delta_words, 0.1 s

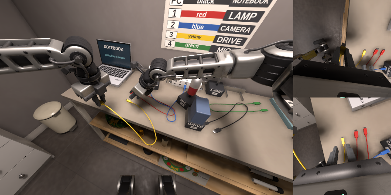R -65 344 354, -51 82 27, 46 0 89, 26. L -193 306 274, -10 99 7, 51 -1 86, 15. Base. Head 0 46. Camera 421, 0 72 70, 100 0 0

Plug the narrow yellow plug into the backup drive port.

R left 2 down 7 away 1 tipaway 0 L left 7 up 6 near 5 tipaway 0 close 15 B500500500 E499500
